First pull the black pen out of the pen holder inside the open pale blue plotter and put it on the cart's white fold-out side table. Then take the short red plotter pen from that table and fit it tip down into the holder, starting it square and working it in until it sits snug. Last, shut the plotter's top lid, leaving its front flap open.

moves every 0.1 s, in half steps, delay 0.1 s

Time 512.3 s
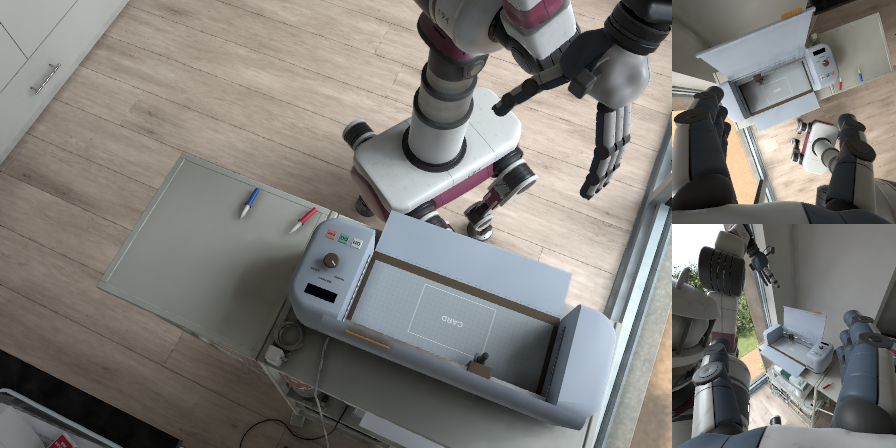C565 R498650476534507406406503466126t500425645i523574647m500574647r477574647e468686598 L560657348467590472434500575126t500576645i523426647m500426647r477426647e553635433

hold
Li500498499r500498499
Li500490495r500490495
Li500486493r500486493
Li500480489r500480489
Li500485491r500485491
L500500500i500487491r500487491
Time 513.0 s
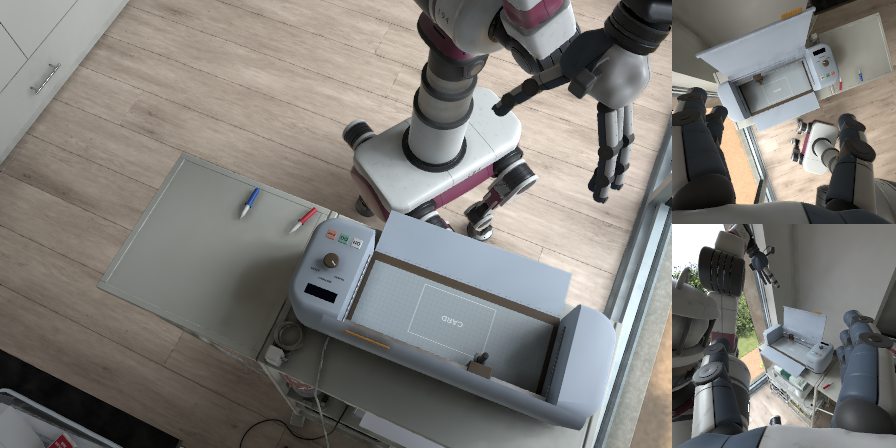C565 R498650476534507406406503466126t500425645i523574647m500574647r477574647e468686598 L560657348467590471434500575126t500576645i523406636m500426647r477406636e553635433

Li500491493r500491493
hold
Lt500499500m500501500
L501504498t500491500m500509500
L501508498t500488500m500512500
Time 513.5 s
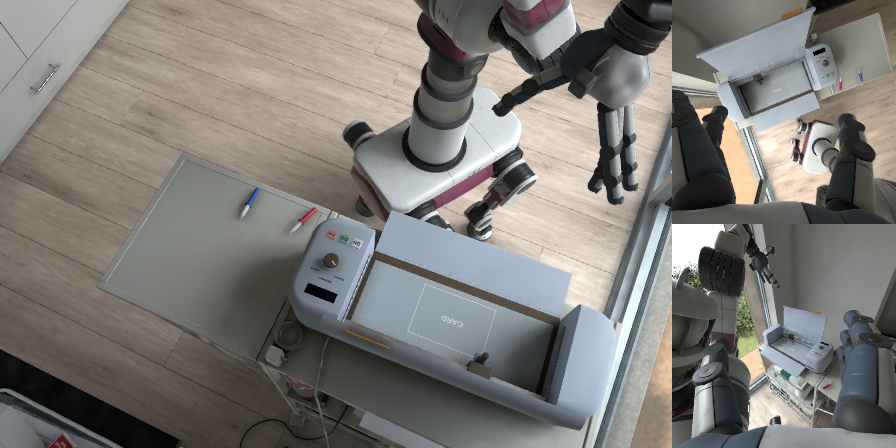C565 R498650476534507406406503466126t500425645i523574647m500574647r477574647e468686598 L561657348467590471434500575126t500573645i523398630m500429647r477398630e553635433

L499510497t500489500m500511500
Lt500491499m500511499
Lt500493500m500511500
Lt500494500m500511500
Lt500494499m500512499
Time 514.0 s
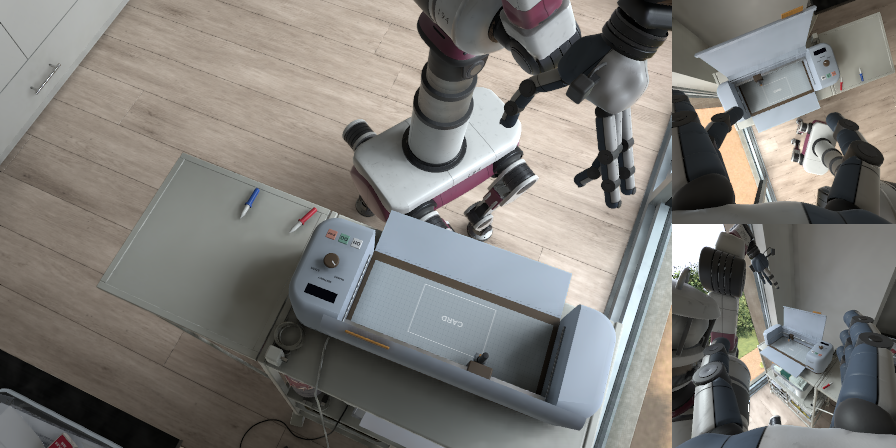C565 R498650476534507406406503466126t500425645i523574647m500574647r477574647e468686598 L560658347467590471434500575094t500559645i523398630m500448647r477398630e552635433

Lt500493499m500512495
L501500498t500492499m500512490
L503504495t500491500m500513486
L505512482497498501500t500491499m500511489
L508524468497496501500t500491495m500511494e506498488
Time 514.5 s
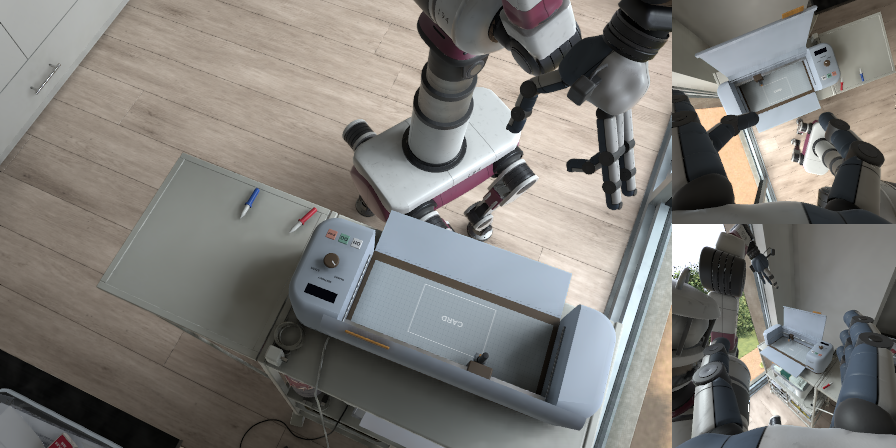C565 R498650476534507406406503466126t500425645i523574647m500574647r477574647e468686598 L561659346467590471434500575063t500549645i523398630m500468633r477398630e552635432

L512536455496494500500t500490492m500510498e513496484
L517548441495492502500t500490489m500506499e516496479
L520562431492490503500t500488488m500505499e517496471
L520576422490488502500t500490491e519496467
L523588417491486500500t500492495m500502500e524496463
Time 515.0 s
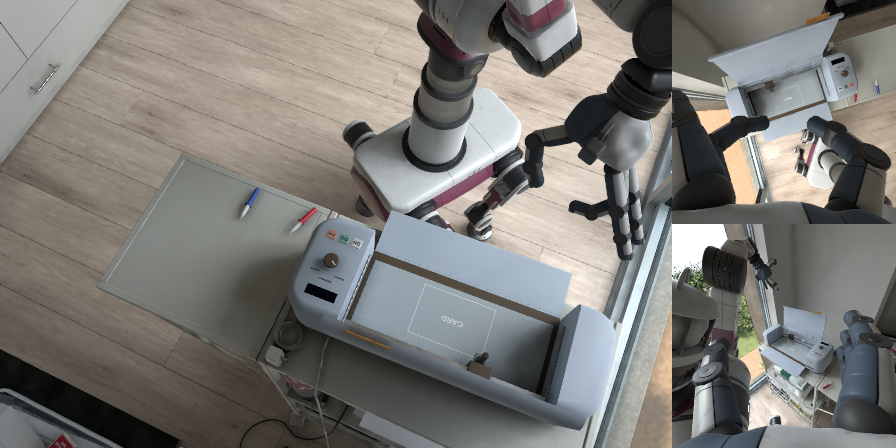C565 R498650476534507406406503466126t500425645i523574647m500574647r477574647e468686598 L565673330468588464428503569036t500531630i523398630m500478631r477398630e557634425

L524600418489484499500t500494499e528498458
L524610420488482498500t500495500e531500458
L521620425488482498500t500495500m500502499e533500454
L519626433488482496500t500499500m500501500e535502450
L517630446488480494500t500499500m500502499e537504450
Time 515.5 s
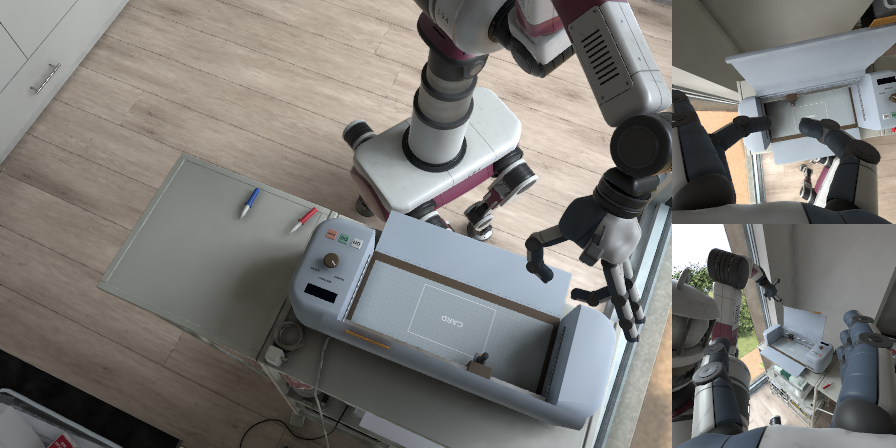C565 R498650476534507406406503466126t500425645i523574647m500574647r477574647e468686598 L571702310476584452419509558027t500524629i523398630m500480630r477398630e565634412

L512632459488480492500t500497498i500501501m500507497r500501501e539508450
L507628474487482491500t500498500i500499499m500499500r500499499e542510450
L500622487487484491500e544514451
L495610497488482492500m500496502e543516452
L488596505488480494500e543518452
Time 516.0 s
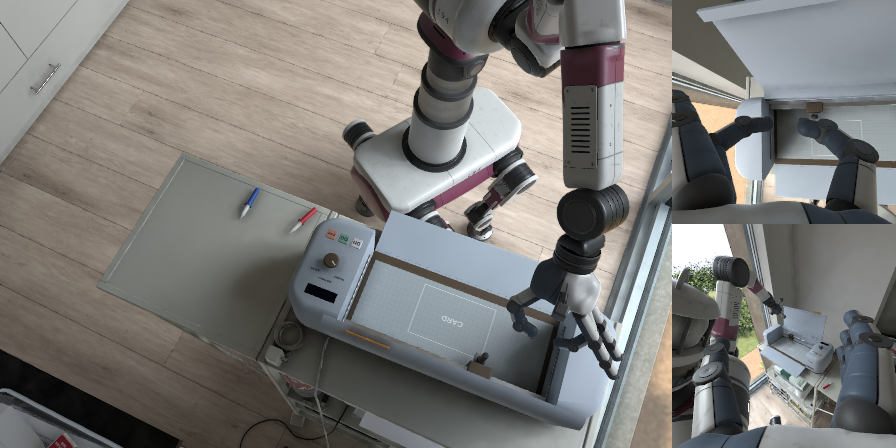C565 R498650476534507406406503466126t500425645i523574647m500574647r477574647e468686598 L572734303490580441412520543025t500523629i523399631m500480630r477399631e576637399

L482578513486480497500i500498498r500498498e541518456
L479564518485482499500e542520459
L479550523485482499500e539522459
L478538525485484499500e537522463
L477526527485486499500e534522468
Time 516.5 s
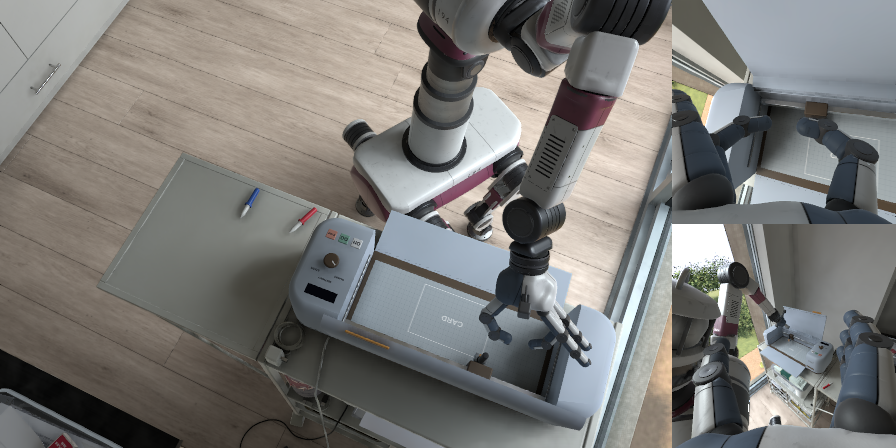C565 R498650476534507406406503466126t500425645i523574647m500574647r477574647e468686598 L567750308502572431407527524026t500523629i523399631m500479631r477399631e586642388

L480516526487488500500e531522471
L483508525487490502500e528518476
L486502522487492502500e524516479
L488500519488494501500e520516483
L490498515491496500500e515514485
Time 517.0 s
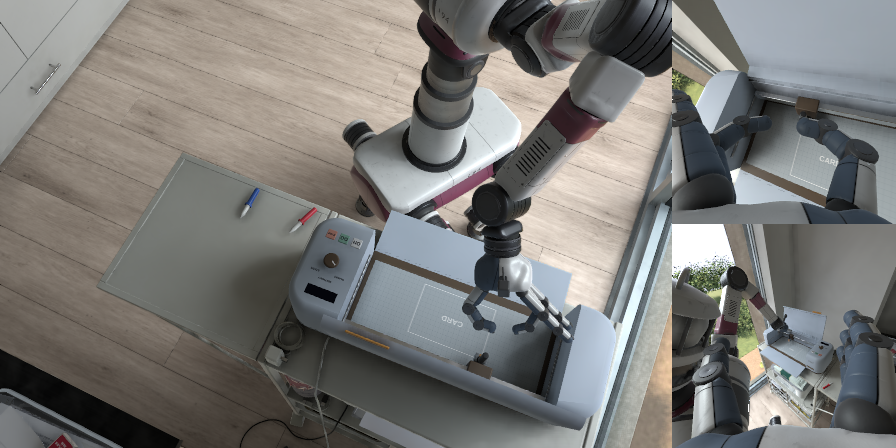C565 R498650476534507406406503466126t500425645i523574647m500574647r477574647e468686598 L563752314508563423405528513026t500523629i523399631m500479631r477399631e593647382

L492498512495496502500e512510490
Le507504495
L499500502
L500500500498500499500
hold
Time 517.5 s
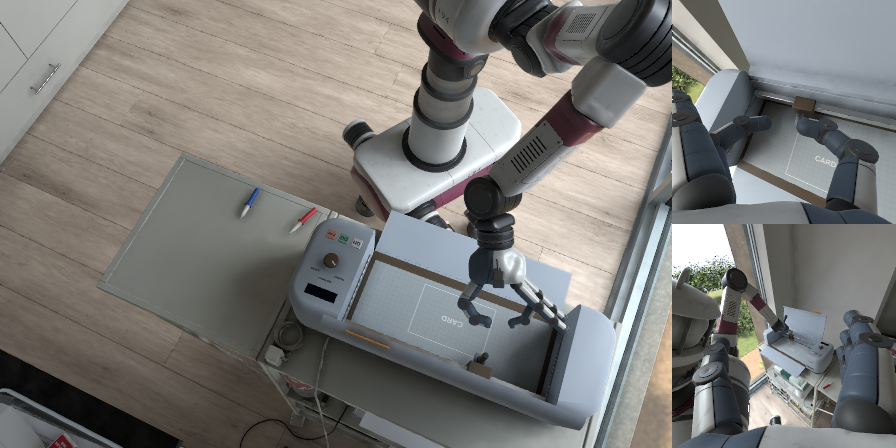C565 R498650476534507406406503466126t500425645i523574647m500574647r477574647e468686598 L562751315509561421405528510026t500523629i523399631m500479631r477399631e594648381

L500500500500500500500
hold
L500500500499502502500
L500504500494506508500e505504498
L501508498488510514500e511508492
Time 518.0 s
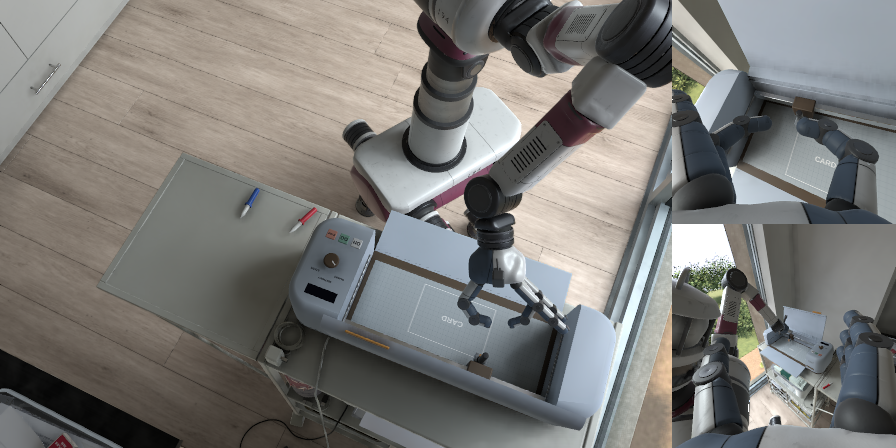C565 R498650476534507406406503466126t500425645i523574647m500574647r477574647e468686598 L562752315507560420404526512026t500523629i523399631m500479631r477399631e595649381

L502510496480516521500e525520482
L502512496475520527500e540532471
L501514498472524533500e542546463
L499520497472524533500e532556456
L497536496476520528500e514568447
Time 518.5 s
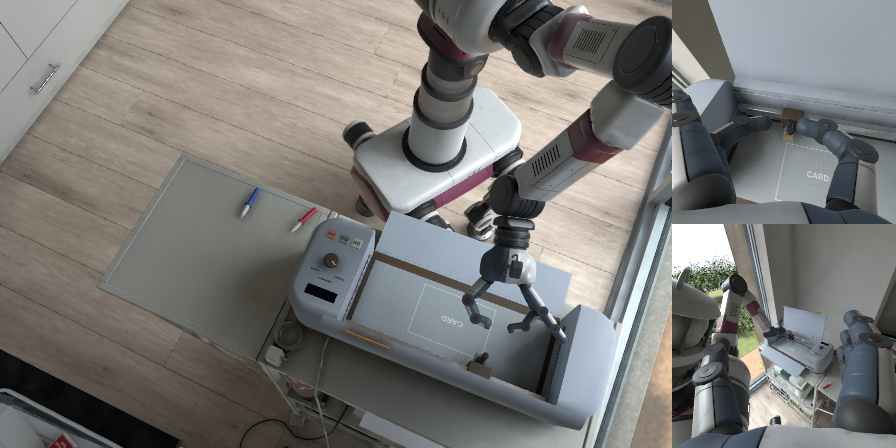C565 R498650476534507406406503466126t500425645i523574647m500574647r477574647e468686598 L562755314480540411403506525026t500523629i523399631m500479631r477399631e603658373

L497554496484514519500e494576443
L499572497491506509500e475578444
L501576498e479574453
L500560500e494560468
L500538500
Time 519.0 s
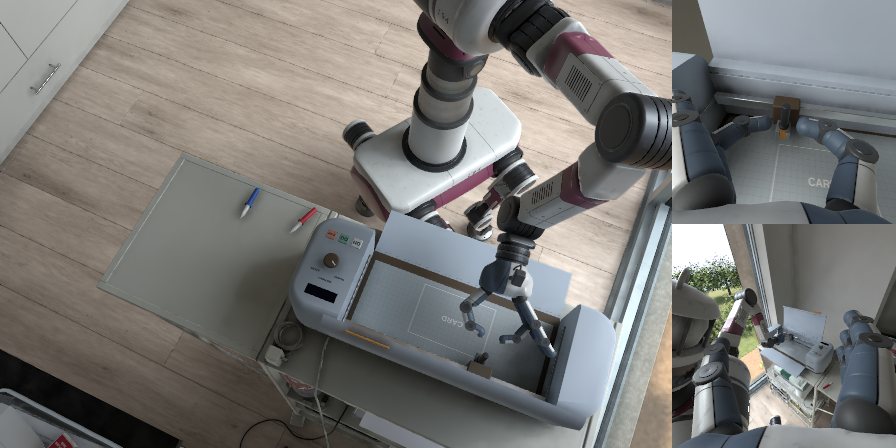C565 R498650476534507406406503466126t500425645i523574647m500574647r477574647e468686598 L562771313471531409405500530026t500523629i523399631m500479631r477399631e600676361

hold
hold
L500500500
hold
hold
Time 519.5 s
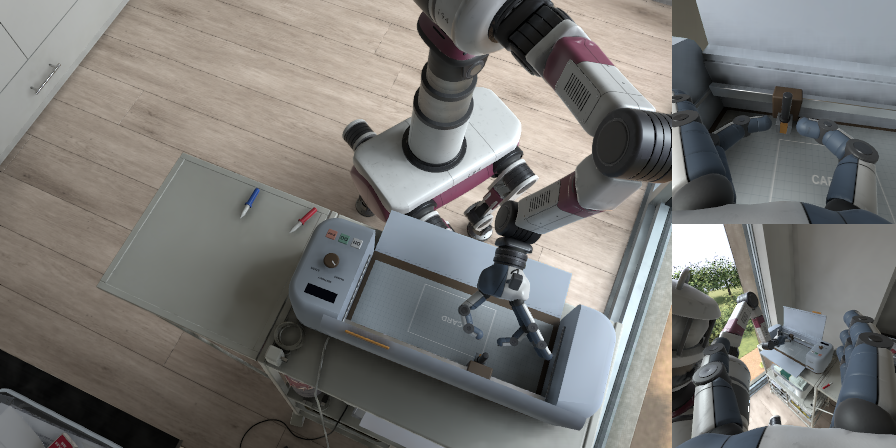C565 R498650476534507406406503466126t500425645i523574647m500574647r477574647e468686598 L562773313471531409405500530026t500523629i523399631m500479631r477399631e600679360

L497504494
L493508483
L491514473
L490516468
L490514472
L491510478
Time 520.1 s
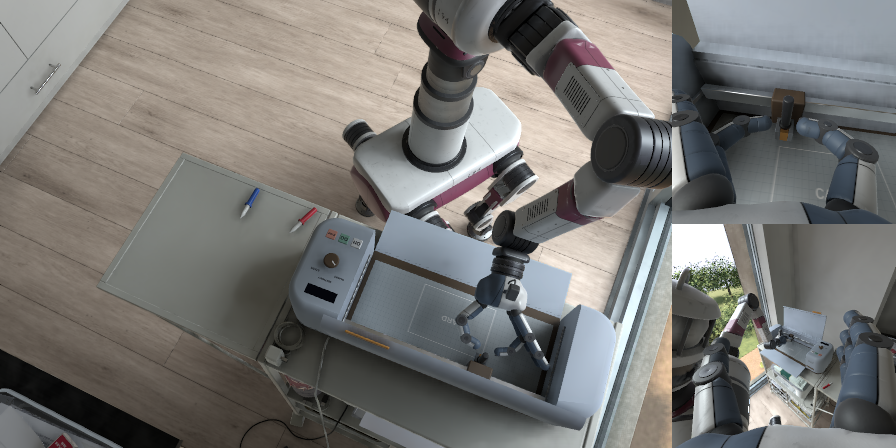C565 R498650476534507406406503466126t500425645i523574647m500574647r477574647e468686598 L560776308471531409405500530026t500523629i523399631m500479631r477399631e600682358

L496506487
hold
hold
Lt500497500i500498498m500503500r500498498
Lt500495500m500505500
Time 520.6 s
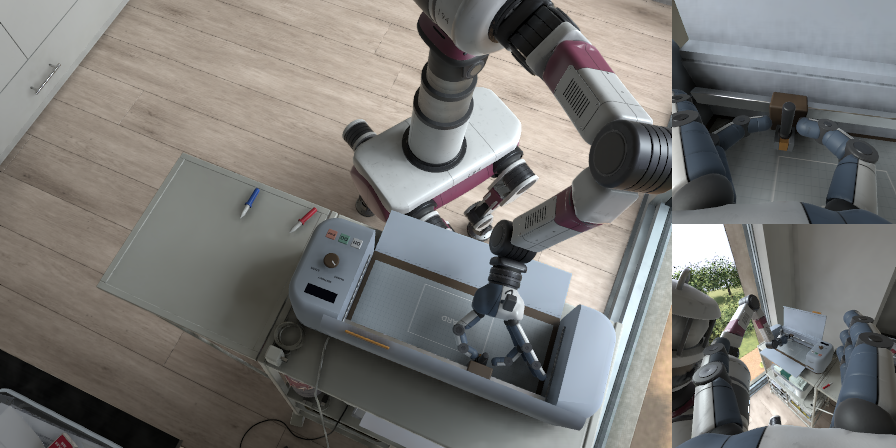C565 R498650476534507406406503466126t500425645i523574647m500574647r477574647e468686598 L559777305471531409405500530025t500522629i523399631m500480631r477399631e600683358

Lm500505500
Lt500496500m500505500
Lt500497500m500505500
Lt500497500m500505500
Lt500497500m500505500
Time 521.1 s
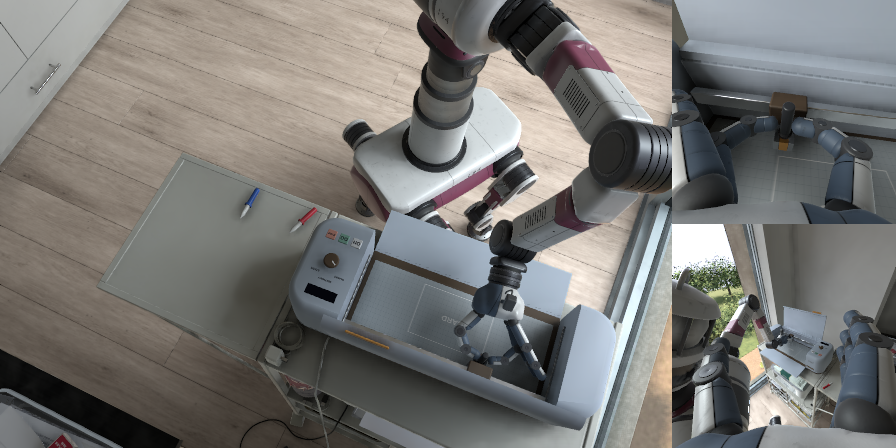C565 R498650476534507406406503466126t500425645i523574647m500574647r477574647e468686598 L559777305471531409405500530012t500517629i523400631m500487631r477400631e600683358

Lt500501500m500505500
Lm500505500
Lt500497498i500499499m500506497r500499499
Lt500491495i500501501m500512492r500501501
Lt500486492i500505504m500517486r500504504
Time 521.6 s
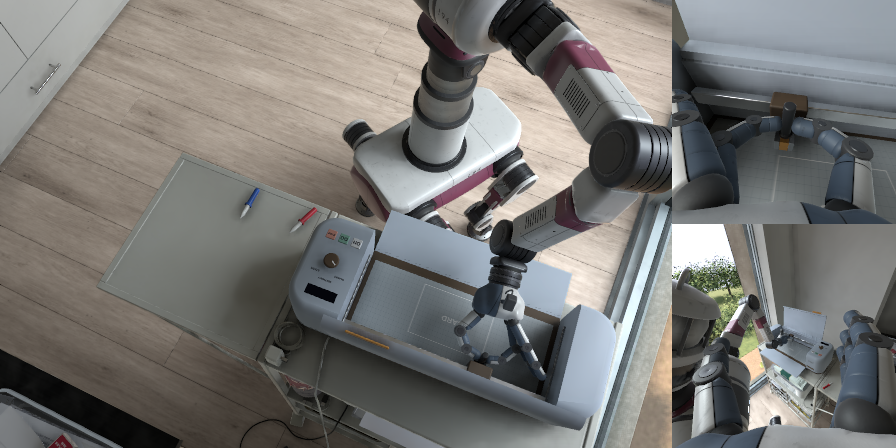C565 R498650476534507406406503466126t500425645i523574647m500574647r477574647e468686598 L559777305471531409405500530007t500516628i523400632m500492630r477400632e600683358

Li500507505m500517487r500507505
L500490500t500487493i500507505m500518487r500507505
L500478500i500507505r500507505
L499468502i500507504r500507504
L499464502i500507504m500519487r500507504
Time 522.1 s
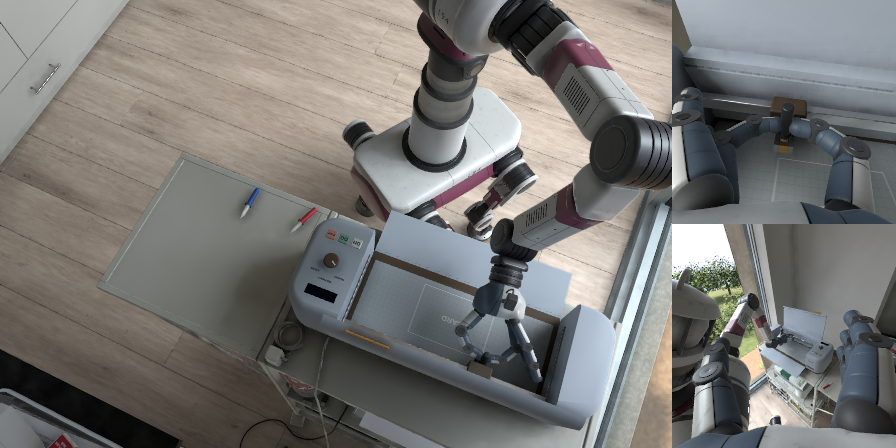C565 R498650476534507406406503466126t500425645i523574647m500574647r477574647e468686598 L559774305471531409405500530005t500514628i523411639m500492630r477410639e600680359

L500462500i500506503r500506504
L499460502i500507503r500507504
L496456507
L492450516i500506503r500502501
L485442528497504496500r500501500e459436535
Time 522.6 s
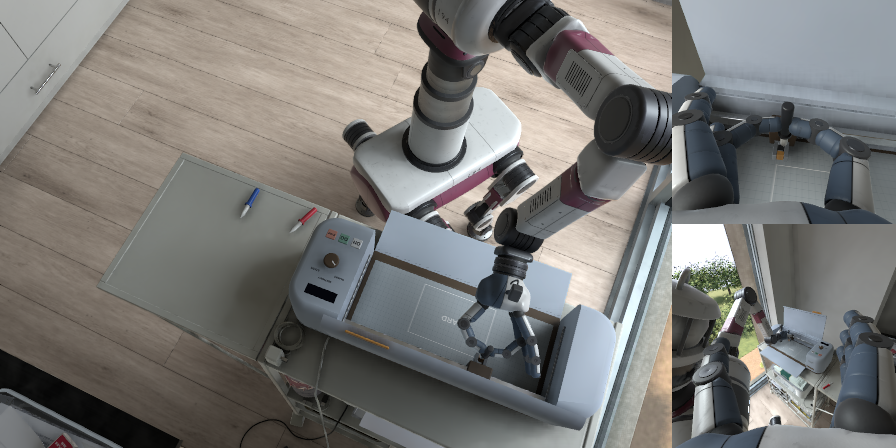C565 R498650476534507406406503466126t500425645i523574647m500574647r477574647e468686598 L558762307471531409405500530005t500514628i523420644m500492630r477419644e598669365

L480434539494510490500e443426545
L465434545489520483500e446434548
L453442548484528478500r500503501
L442460542481532472500
L433474537479536471500
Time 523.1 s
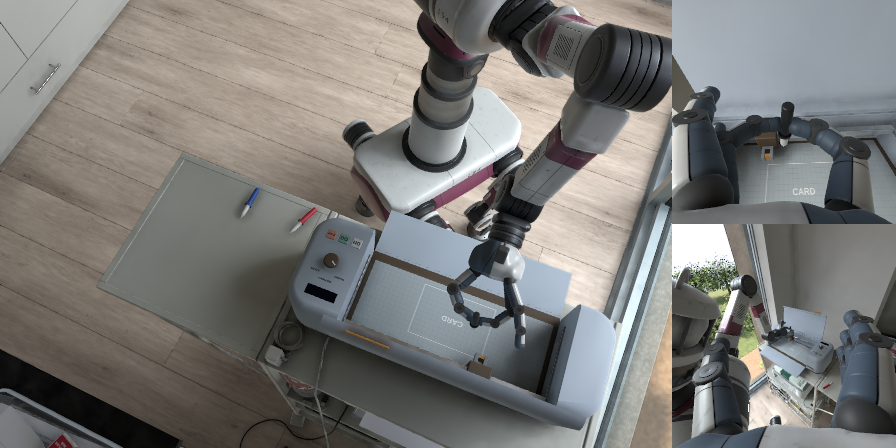C565 R498650476534507406406503466126t500425645i523574647m500574647r477574647e468686598 L548747318459527413414519547005t500514628i523423645m500492630r477422645e585653376

L427486537478536468500
L423490535478538468500
L423494535478538468500
L423494535478538468500
L423492535478538468500
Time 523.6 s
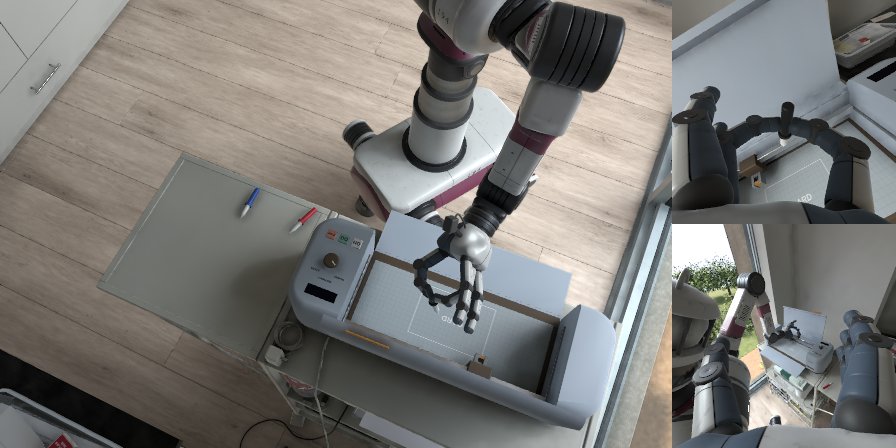C565 R498650476534507406406503466126t500425645i523574647m500574647r477574647e468686598 L528744328439525425443552564005t500514628i523423645m500492630r477422645e568651382

L423492535478538468500e435488543
L423492535480538469500e437488548
L423494535480538469500
L423492535478536468500
L423492535478536468500
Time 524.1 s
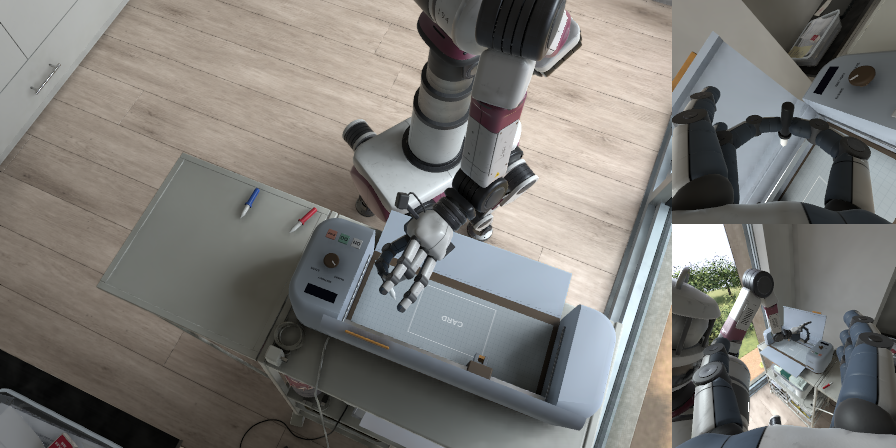C565 R498650476534507406406503466126t500425645i523574647m500574647r477574647e468686598 L507743337425532443484575564005t500514628i523423645m500492630r477422645e552648394

L423492535478538468500
L425492536478538468500
L425492536478538468500
L423492535478536468500
L423496535478536468500
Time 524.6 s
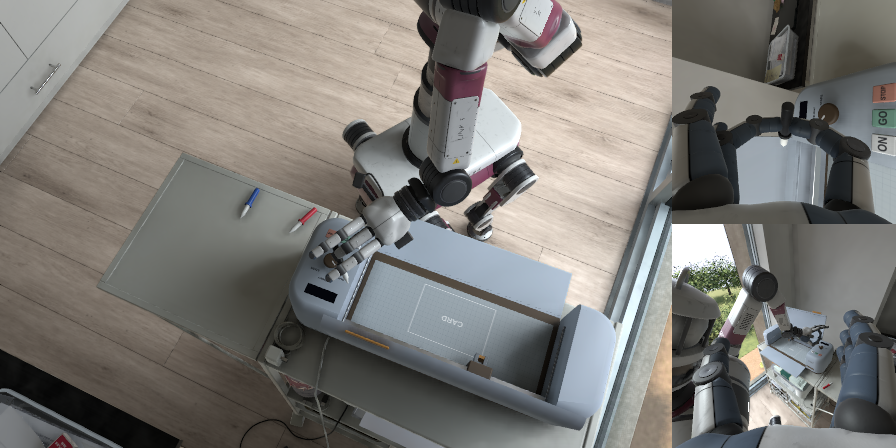C565 R498650476534507406406503466126t500425645i523574647m500574647r477574647e468686598 L487741347420545462526585545005t500514628i523423645m500492630r477422645e542646409

L423500536480538469500
L425510536480538469500
L427518537478536468500
L431526537478536468500
L433534537478538468500
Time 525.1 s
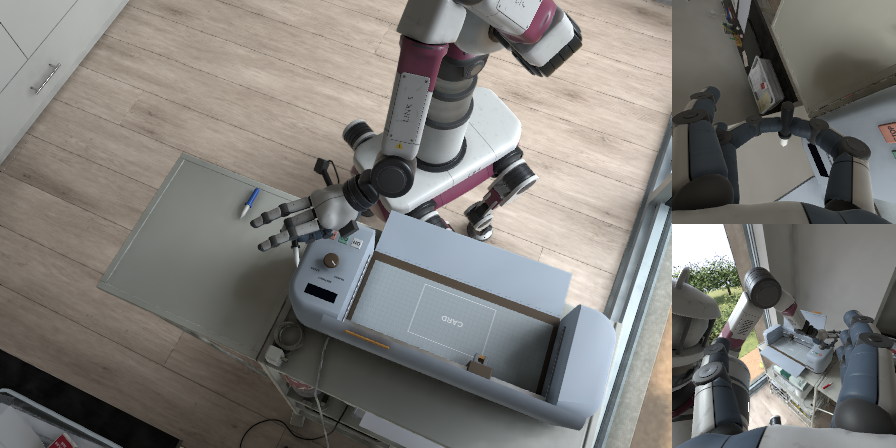C565 R498650476534507406406503466126t500425645i523574647m500574647r477574647e468686598 L468745357425562478561578514005t500514628i523423645m500492630r477422645e535649417

L439544536478538468500e470528502
L442552533478536468500e471530494
L449558532480536469500e473534483
L453562530478538468500e466540491
L457564527478538468500e455550504
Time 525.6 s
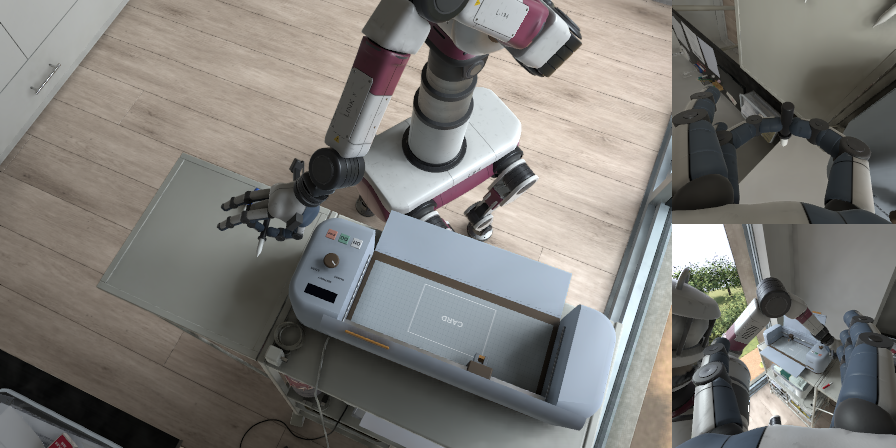C565 R498650476534507406406503466126t500425645i523574647m500574647r477574647e468686598 L454759365440579487579557476005t500514628i523423645m500492630r477422645e527658416

L458568528478538468500e449558516
L460570529480536469500e449564521
L473550522486524479500e465546516
L489520508493510492500e487518507
L500502500e501500498
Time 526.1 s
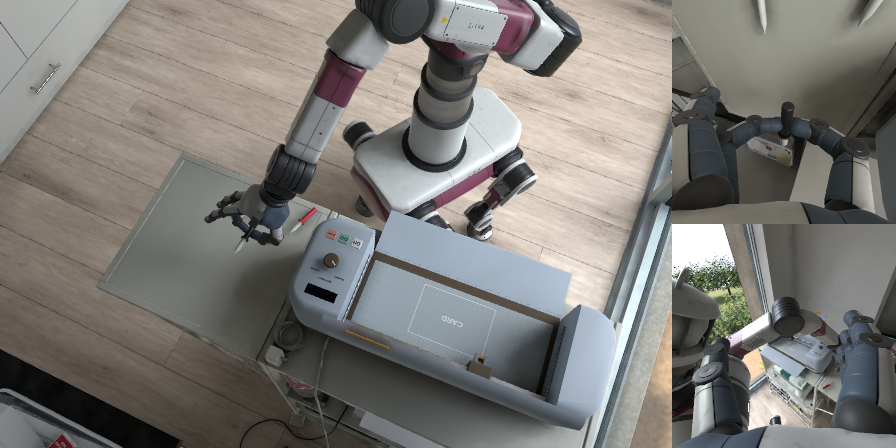C565 R497650476534507406406503466126t500425645i523574647m500574647r477574647e468686598 L446773371454588488579534450005t500514628i523423645m500492630r477422645e517670420

hold
hold
hold
hold
Le508494484
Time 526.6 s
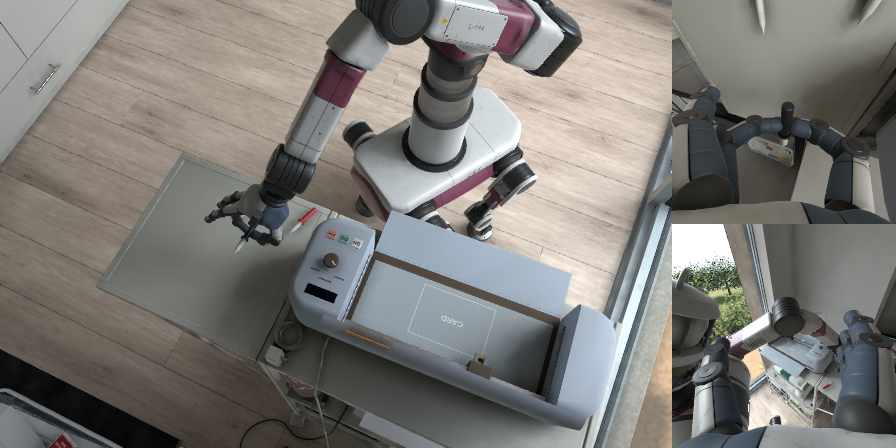C565 R498650476534507406406503466126t500425645i523574647m500574647r477574647e468686598 L446773371454588488579535450005t500514628i523423645m500492630r477422645e517670420

Le516490470
Le518488464
L500504500e512496468
L496518498497502496500e499510484
L494538495496504491500e482532495
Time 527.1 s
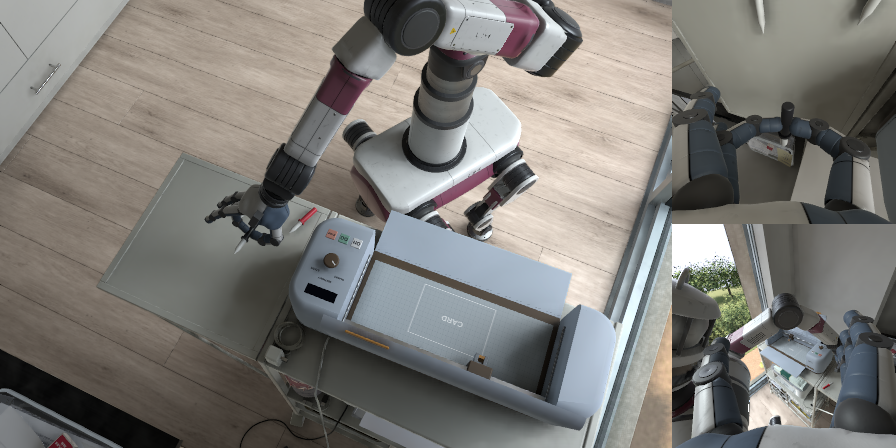C565 R498650476534507406406503466126t500425645i523574647m500574647r477574647e468686598 L446774371455588487579534449005t500514628i523423645m500492630r477422645e519669413

L491560491493506487500e467554508
L490574488491508486500e460568516
L493578492491508486500e464570513
L494568495494504490500
L496554498
